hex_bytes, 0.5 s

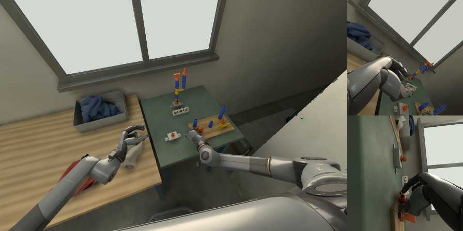R 124 713 436, 25 63 74, -79 -30 53, 12, tips 14 24 124, 26 69 125, 6 35 77, -13 41 67. L -143 546 344, 85 18 50, 51 0 -86, 33, tips 17 -22 124, 26 -72 125, 6 -72 125, -13 -40 67. Base. Head -10 51. Camera 1542, 0 78 63, 100 0 0

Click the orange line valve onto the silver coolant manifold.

800800800800800800FEB80C85E7FD7F076F7E3800800800800800800800800800800800800A70800800800800800800800800800800800800800800800800800
